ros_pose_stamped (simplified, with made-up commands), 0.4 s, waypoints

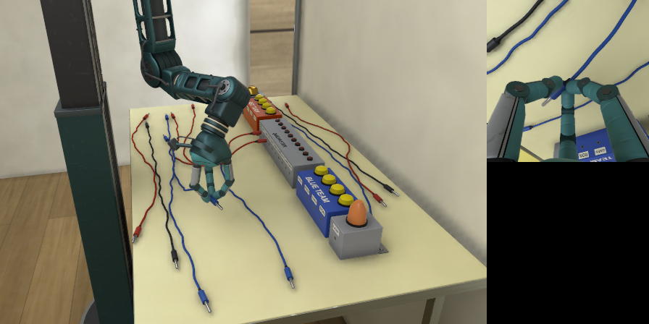R 171 -276 871, 0 -1 -100, 86 51 -1, 4, tips 0 -17 152, 5 3 150, -7 4 150. Base. Camera 42 -1186 1417, 20 87 -45, 97 -22 -1
pose: {position: {x: 0.1713, y: -0.2760, z: 0.8715}, orientation: {x: 0.495, y: 0.869, z: -0.005, w: 0.002}}
gripper: {position: 0.0044}
thumb: {thumb_x: 0.0000, thumb_y: -0.0168, thumb_z: 0.1522}
index: {index_x: 0.0054, index_y: 0.0031, index_z: 0.1498}
middle: {middle_x: -0.0072, middle_y: 0.0042, middle_z: 0.1496}
base: {forward: 0.0000, left: 0.0000, turn_left: 0.000}

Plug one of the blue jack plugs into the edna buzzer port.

pose: {position: {x: 0.2410, y: -0.2408, z: 0.8815}, orientation: {x: 0.274, y: 0.962, z: -0.004, w: 0.008}}
gripper: {position: 0.0268}
thumb: {thumb_x: 0.0000, thumb_y: 0.0128, thumb_z: 0.1337}
index: {index_x: -0.0232, index_y: -0.0134, index_z: 0.1232}
middle: {middle_x: 0.0203, middle_y: -0.0121, middle_z: 0.1247}
base: {forward: 0.0003, left: 0.0000, turn_left: 0.000}
